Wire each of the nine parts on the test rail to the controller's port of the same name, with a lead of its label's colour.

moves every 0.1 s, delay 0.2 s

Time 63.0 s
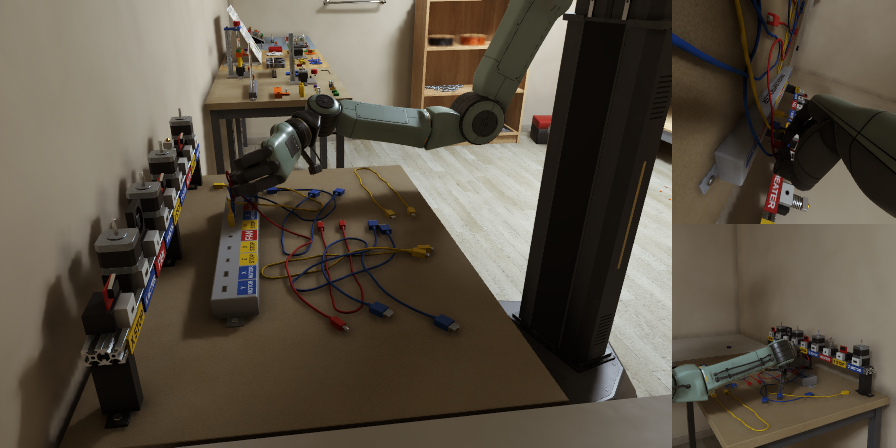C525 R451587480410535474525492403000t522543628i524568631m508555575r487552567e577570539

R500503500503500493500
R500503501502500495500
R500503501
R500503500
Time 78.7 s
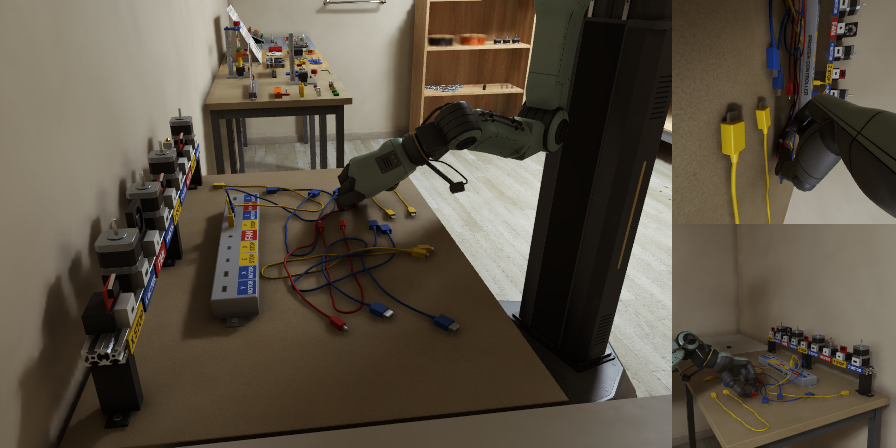C525 R508603501455567559421500439001t519542629i524569632m508555575r486552567e616578546

Rt501493500i499508499m500499504r500498504
Rt502492500i499508498m500499507r500499506
Rt502496500m500500507r500499506
Rt502500500i500501499m499500507r501499506
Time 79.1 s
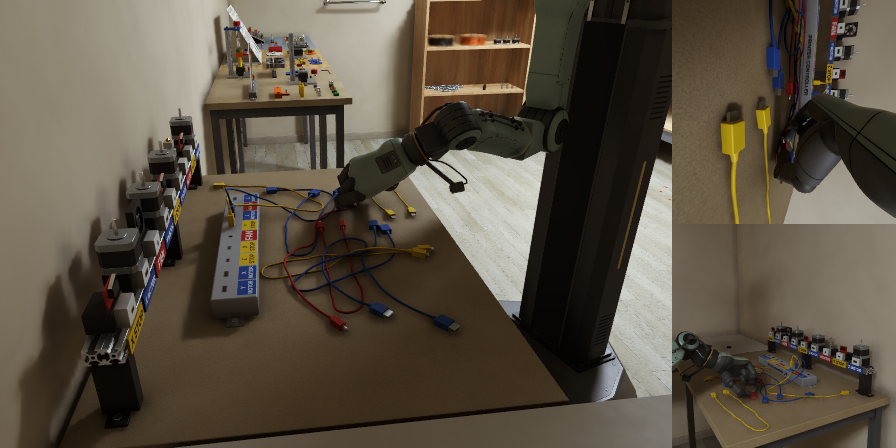C525 R508603501455567559421500439008t520537629i523575632m508554577r486551569e616578546

Rm499499506r501499505
Rm500499505r500498505
R500499500m500499504
R500498500m500500502r500499502
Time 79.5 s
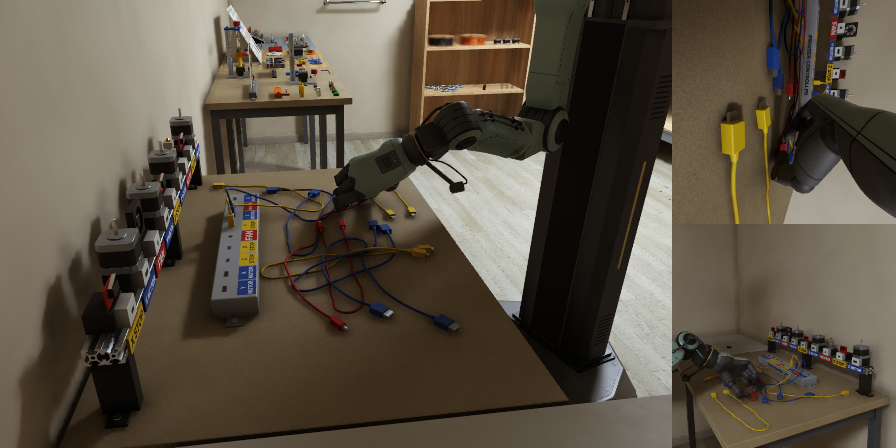C525 R508603501455567559421500439011t522535629i523578630m508553586r487550577e616578546

R500498500m500500501
R500497500
R500493500
R500488500
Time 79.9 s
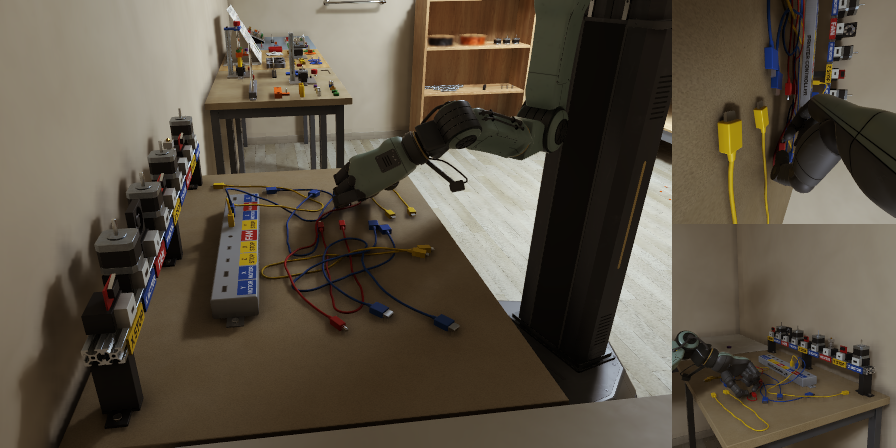C525 R508602501455567559421500439010t522536629i523578630m508552589r487548579e616578546

R500485500
R500485500
R500490500
R500494500
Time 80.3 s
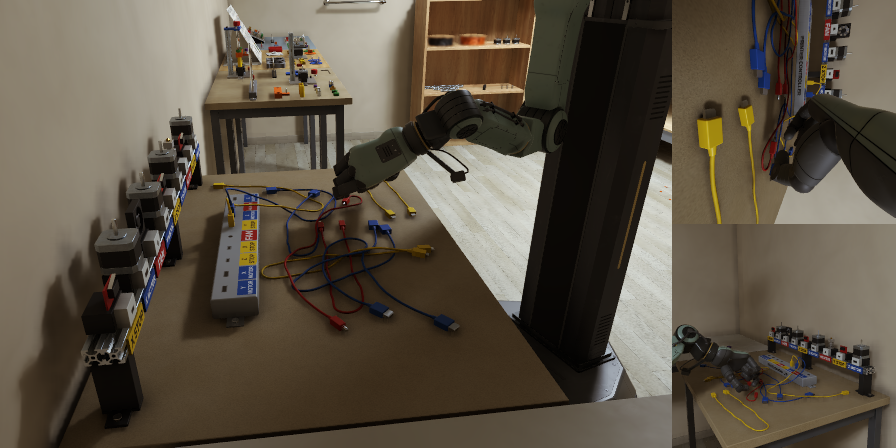C525 R508597501455567559421500439010t522536629i523578630m508552589r487548579e616578545

R500497500
hold
hold
hold
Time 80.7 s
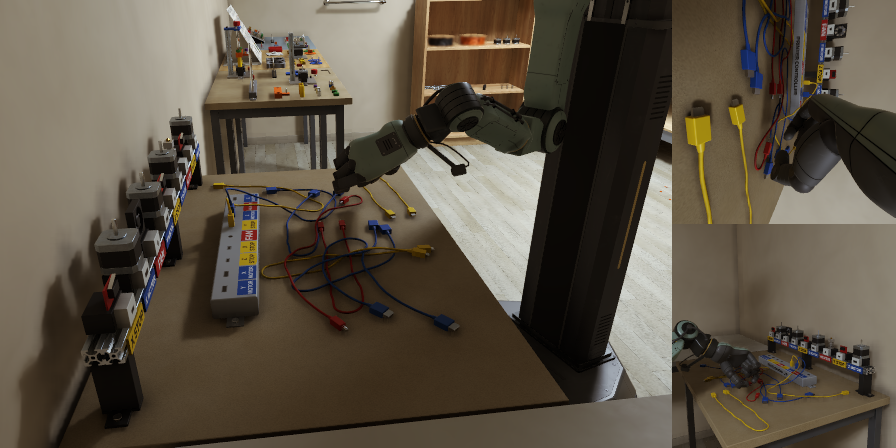C525 R508594501455567559421500439010t522536629i523578630m508552589r487548579e615578545

hold
hold
hold
hold
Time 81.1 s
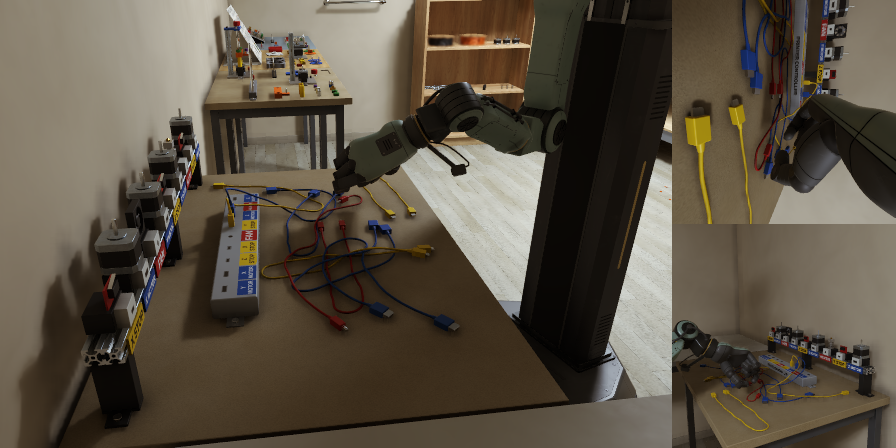C525 R508594501455567559421500439010t522536629i523578630m508552589r487548579e615578545

hold
hold
R499497493499499501500t500502500i500497500
R498495485498498502500t501504498i501495498m500500499r500500499
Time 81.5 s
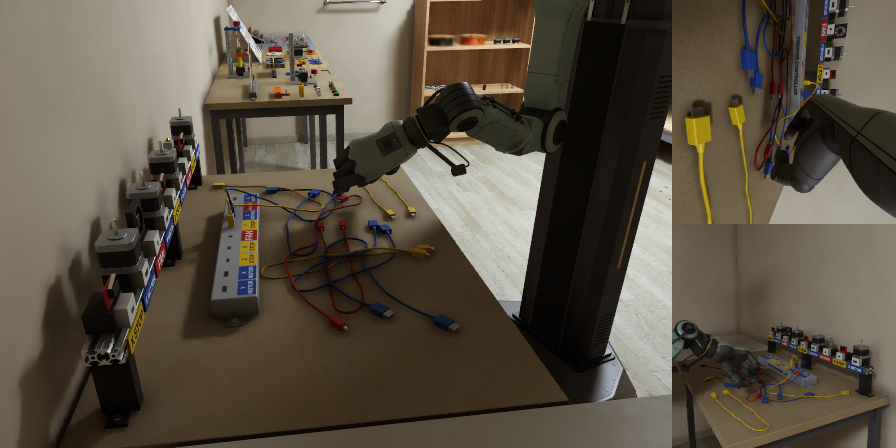C525 R508594501455567559421500439010t522536629i523578630m508552589r487548579e615578545

R497493475496497503500t500501500i500499500m500500501r500500501
R497492467494496504500t500501499i500498499m500500501r500500501
R497491457492496503500t500507497i501493497m500500498r500500498
R495491450490496501500t500500501i500500501m500501500r500500499
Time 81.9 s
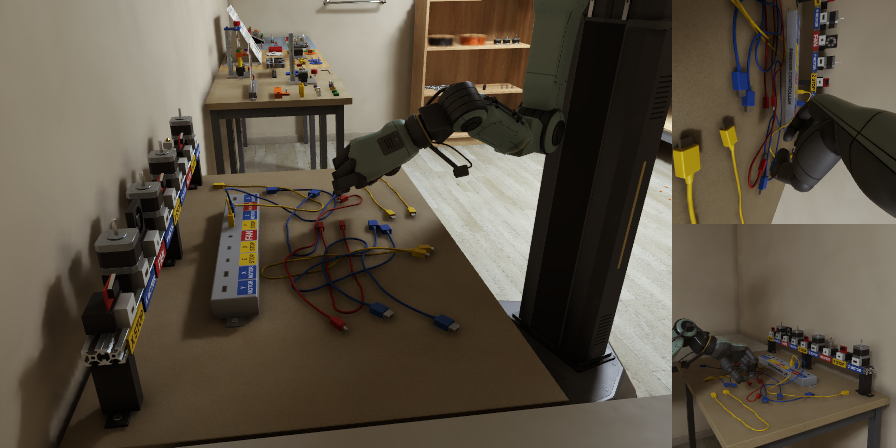C525 R507592492450568554423494437006t523538628i524575630m508552589r487548580e613578543

R492496447488497496500t500503500i500497500m500500499r500500499
R490501448486497490500t499496502i499504502m500500502r500500501
R488504451483497485500t500497501m500500501r500500501
R487504455481496482500t500497501
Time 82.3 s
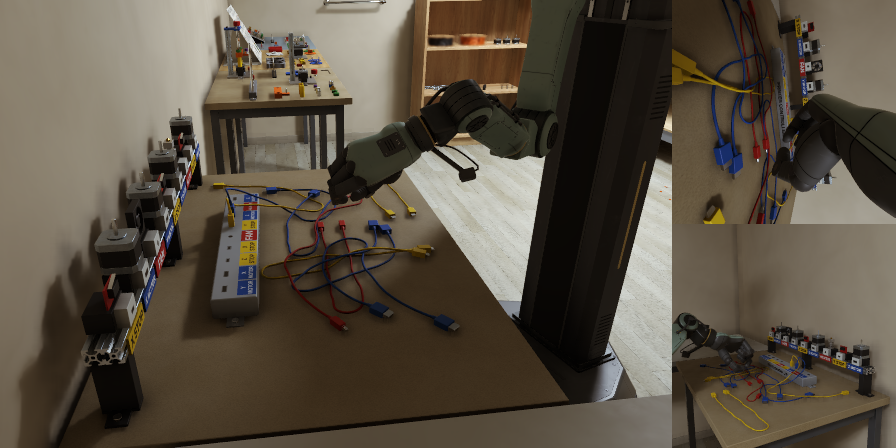C525 R504590469450577541426486435002t523541628i524572629m508552588r487548579e606577533

R487500458479495481500
R488495459477495482500
R488492457477496483500
R488492454478497483500
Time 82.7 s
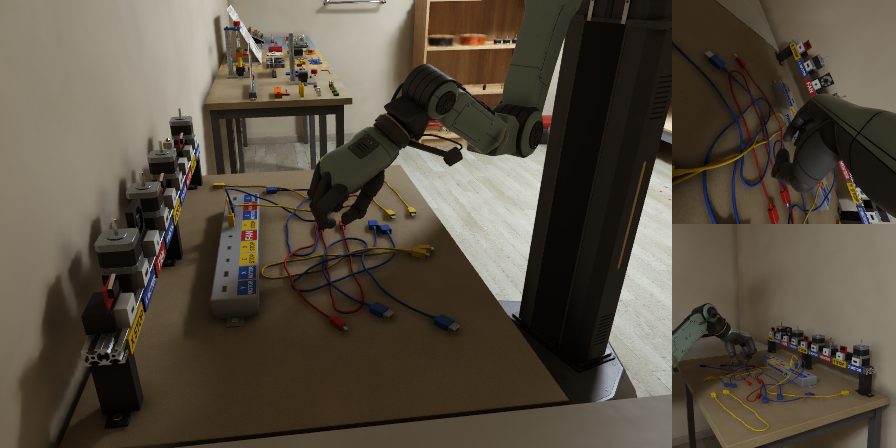C525 R500592448472595514426487434006t522538629i524575630m508553590r487548579e593573522

R488498451481498483500
R489505450485500483500
R492512453489500483500
R495517458491500485500
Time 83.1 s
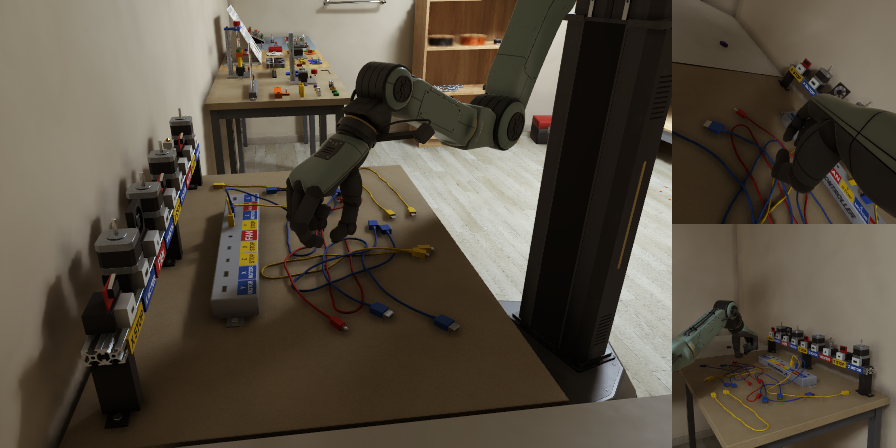C525 R496590426497599485425488435007t522538629i524575630m508553590r487548579e580566513

R497517467493501487500
R499514476495501490500
R500510485497501494500
R500506493498501497500
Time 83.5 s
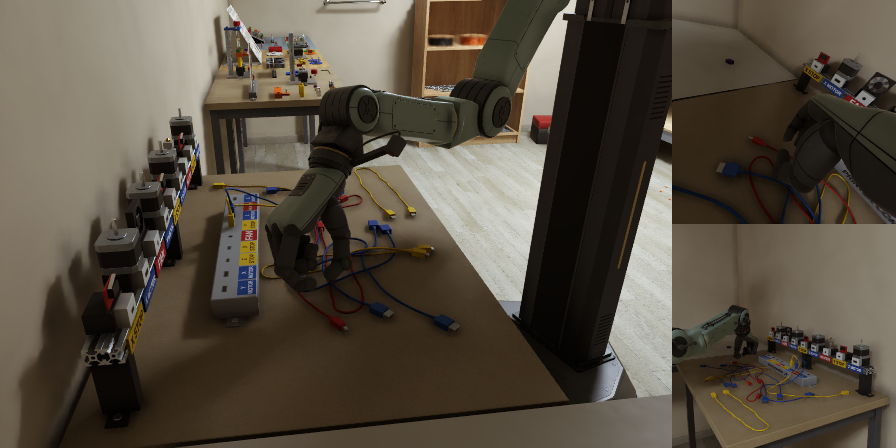C525 R495596408519595475423498436007t522538629i524575630m508553590r487548579e569556503

R500502498
R500501500
R500501500
hold
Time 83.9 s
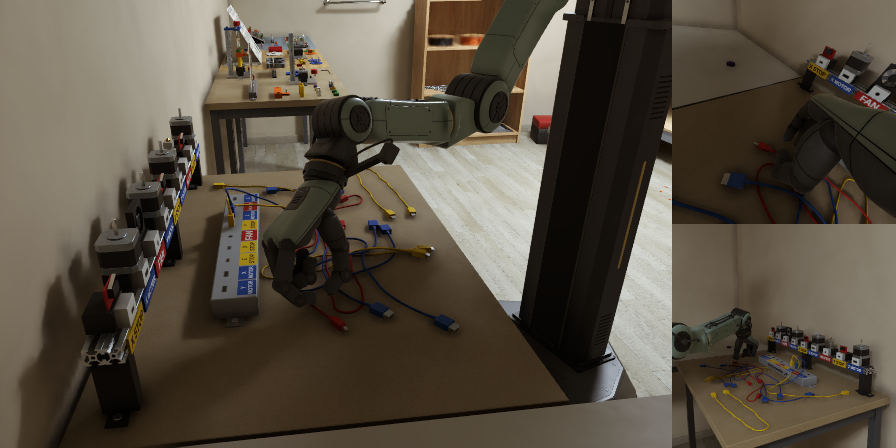C525 R496598405523593472422500437007t522538629i524575630m508553590r487548579e567553501

hold
hold
R503502496500499500500
R507504492
R508505491
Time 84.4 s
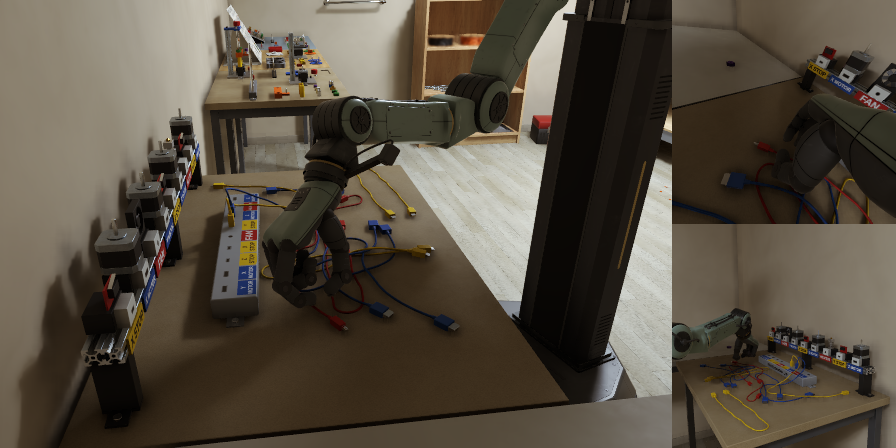C525 R496599405523593472422500437007t522538629i524575630m508553590r487548579e567553501

R507506492500499500500
R506509493
R504512496t500503500i500499500
R502510498t500506500i501495500
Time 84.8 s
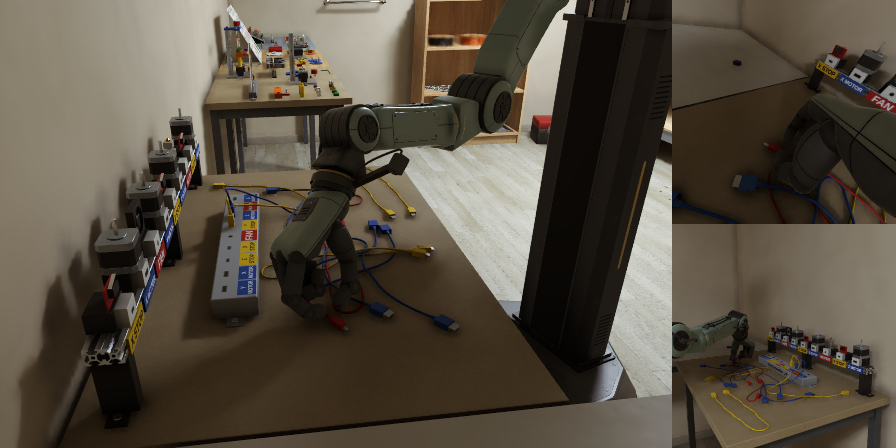C525 R499601401523593473423500436007t522538629i524575630m508553590r487548579e568553499

R500506500
Ri501495500
Rt500498500i499500500
R500501500t501506496i501493496m500500498r500500499
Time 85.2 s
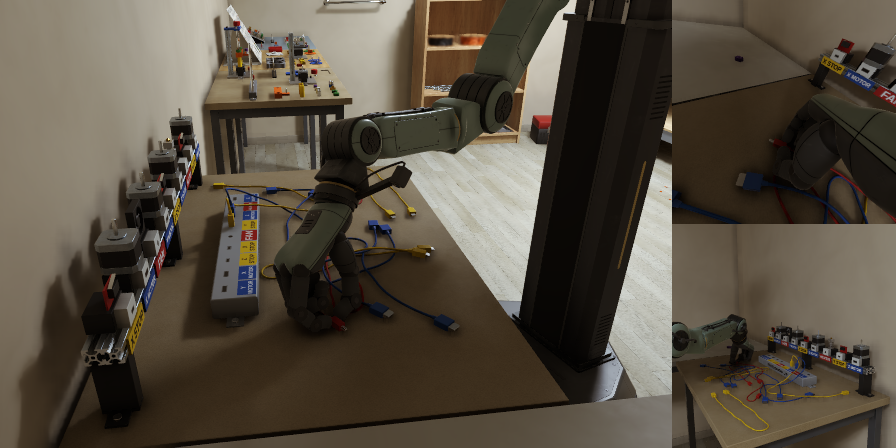C525 R500605400523593473424500436000t522543629i525571630m508553590r487548579e568553499

Rt502515491i503486491m500499496r500500496
Rt503521488i504481488
Rm500500496r500500496
Ri503480488m500500496r500500497
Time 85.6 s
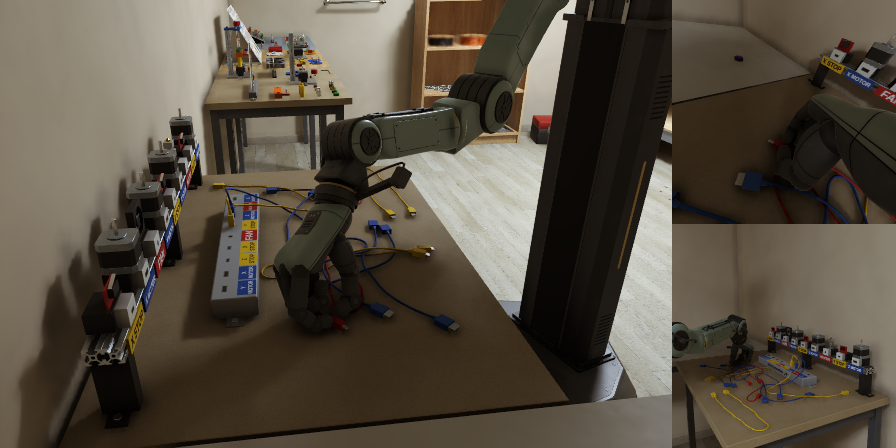C525 R500605400523593473424500436000t523544627i526569630m508552587r487548577e568553499

Rt503520488m500500496r500500497
Rm500500496r500501497
Rm500500496r500501497
R500499501
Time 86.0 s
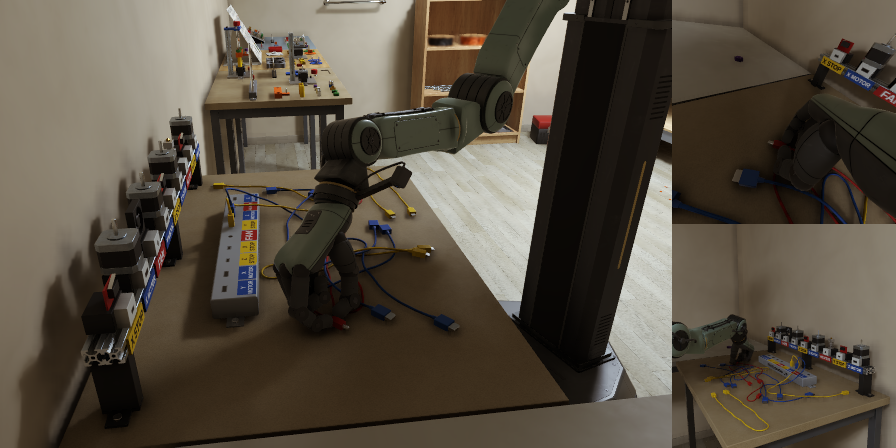C525 R500605400523593473424500436000t522544628i525569630m508552582r487549573e568553499

R501493502t504521488m500501497r500501497
R501484504
R503473509
R505467517i504479486m500501499r500502499
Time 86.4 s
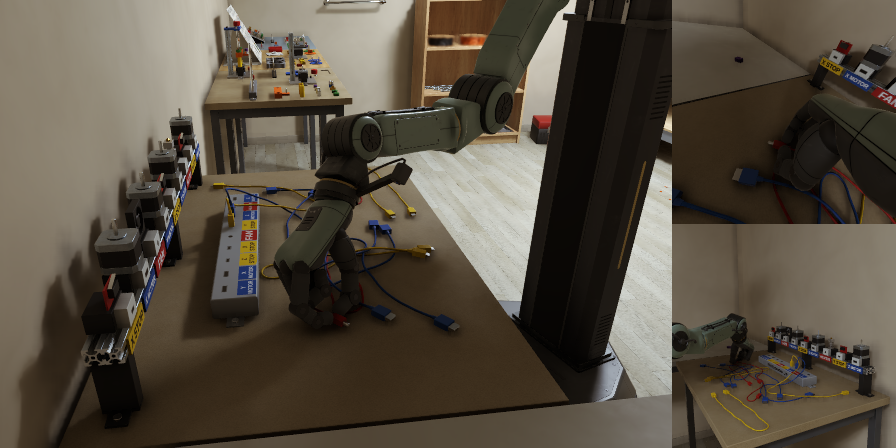C525 R500603401523593473423500436000t522544628i525569631m508553577r487550569e568553499

R506467530
R506470542
R503479552
R500488557501499501500
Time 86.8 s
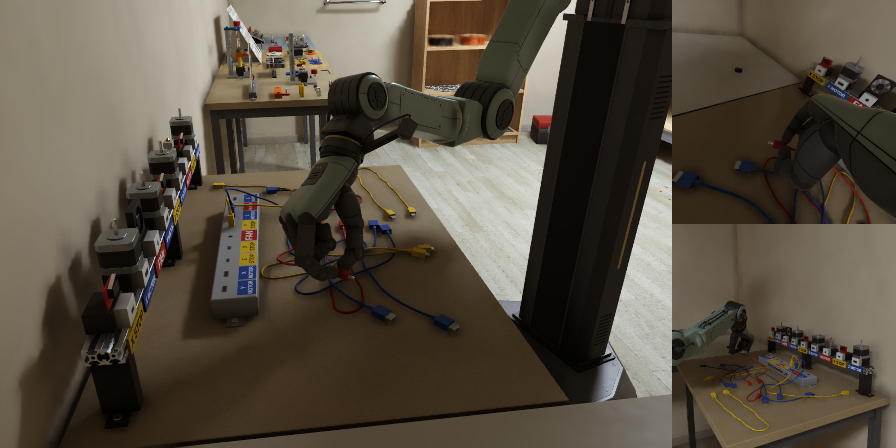C525 R502589411522593472423499436000t522544628i525569631m508554576r487552568e571558504

R494493552502495507500
R488495543504491514500
R482497535506488520500
R478498530507486524500
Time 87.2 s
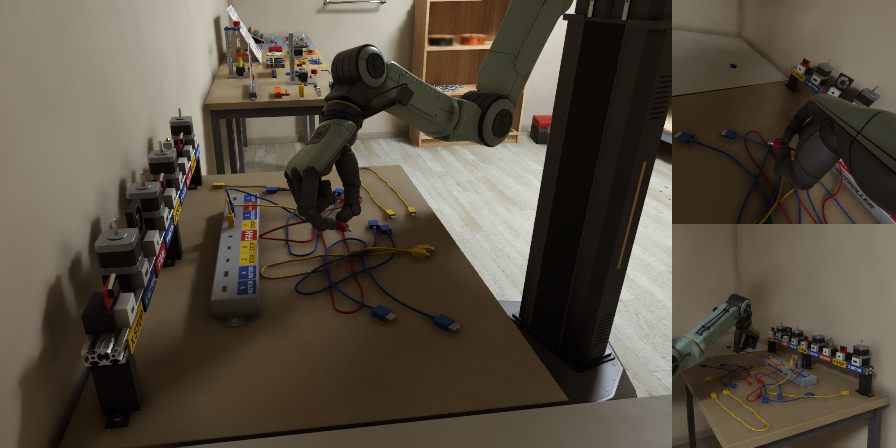C525 R500584434516595474426494432000t522544628i525569631m508554576r487552568e575565516

R477498528507486526500
R477499529507486527500
R478499529507486527500
R478500528507486527500
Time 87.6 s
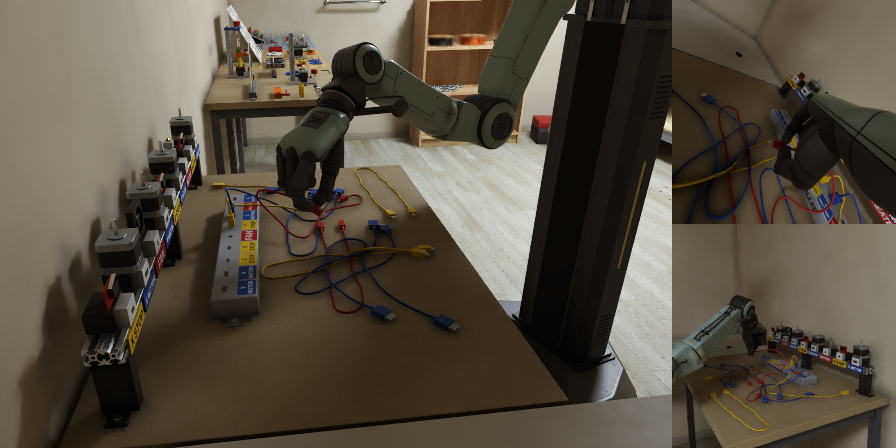C525 R489583447483597484448477418000t522544628i525569631m508554576r487552568e578568523

R478500527507487526500
R478501526507487525500
R479501525506488524500
R480500524506489522500
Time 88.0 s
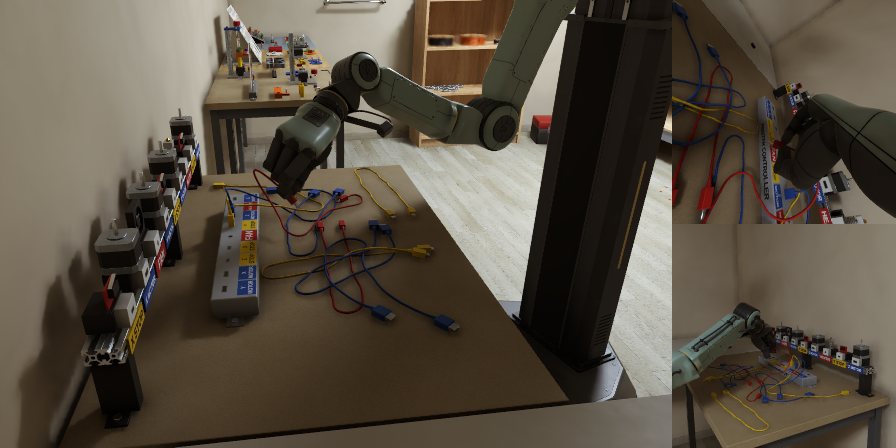C525 R478582460449585486477471407000t522544628i525569631m508554576r487552568e582571530

R481500523506489521500
R481501522506490521500
R480502521506491521500
R479502520506491521500
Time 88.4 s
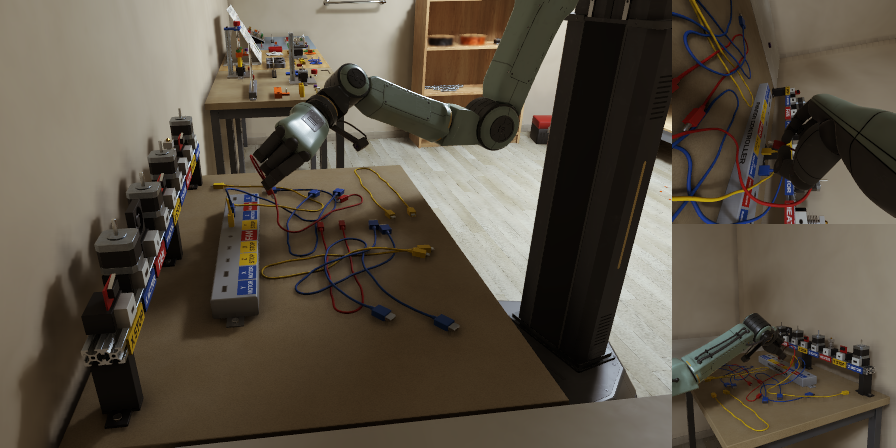C525 R468581470426565481503475403000t522544628i525569631m508554576r487552568e584572535

R477503519506492520500
R477505516506494517500
R480510510504496512500
R484514505503498507500
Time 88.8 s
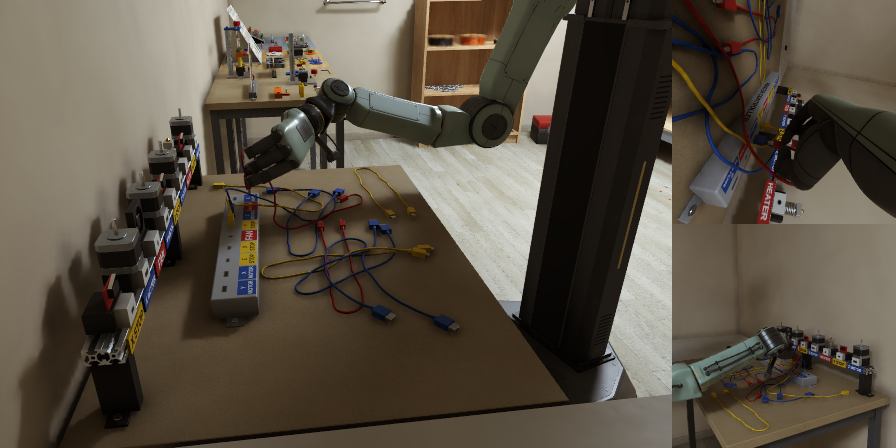C525 R457582478413542475521487403000t522544628i525569631m508554576r487552568e582572539

R490511502
R496506500
R499502500500500500500
R500501500
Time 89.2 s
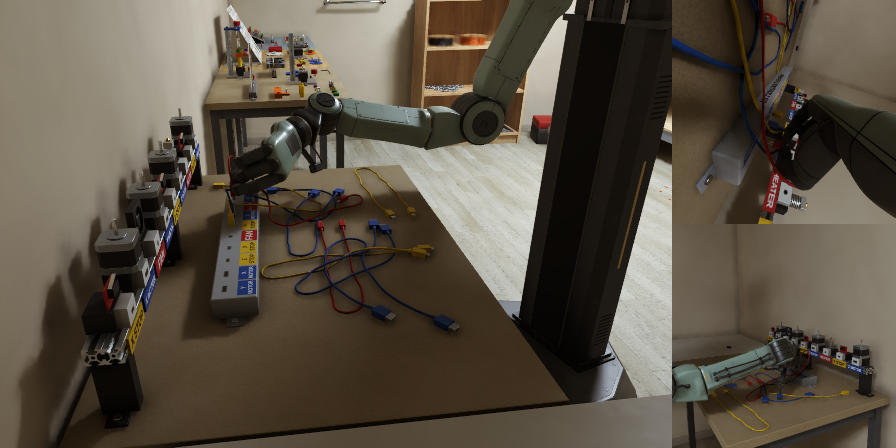C525 R451586480410535474525493403000t522544628i525569631m508554576r487552568e578571539

hold
hold
hold
R501503500499499499500
R501507500498499498500
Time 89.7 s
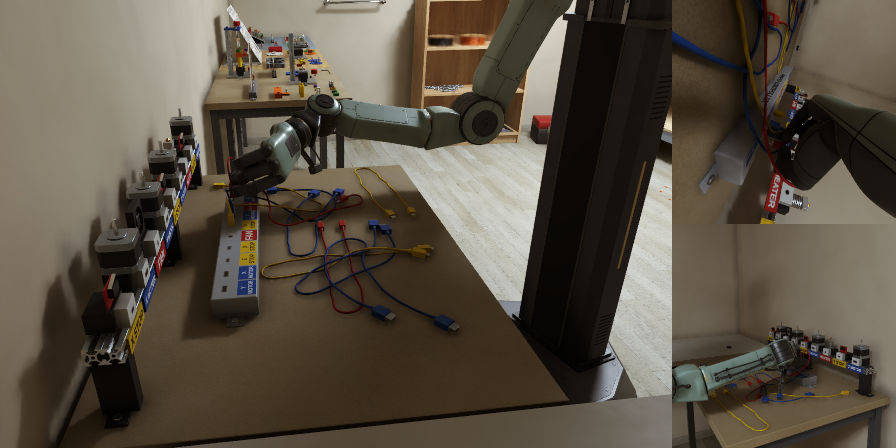C525 R451587480410535474525493403000t522544628i525569631m508554576r487552568e577570539

R500507500
R500505500
R500503500
R500502500
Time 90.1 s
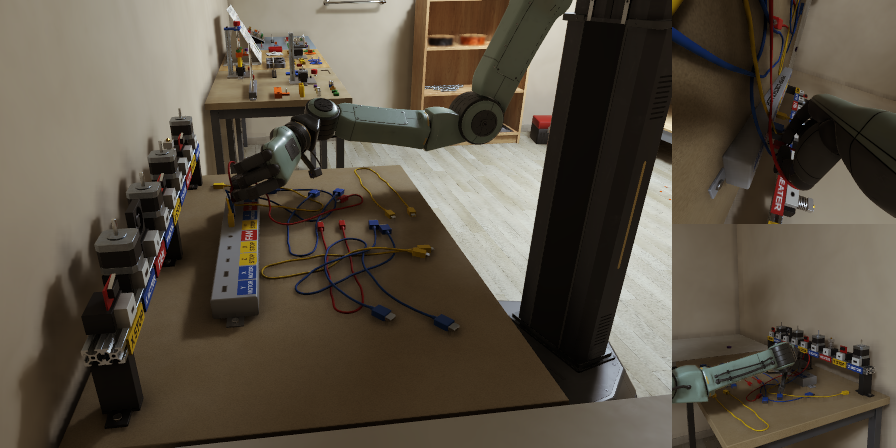C525 R451589480411536473525490404000t522544628i525569631m508554576r487552568e577570539

R500502500
R499502499
hold
R499502499
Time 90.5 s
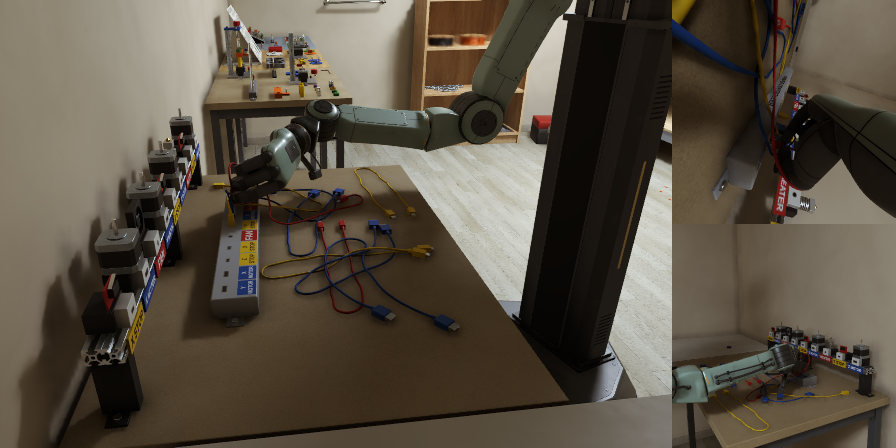C525 R451590480411536473525490404000t522544628i525569631m508554576r487552568e577570539

R500503499
hold
R500505500
R500506500
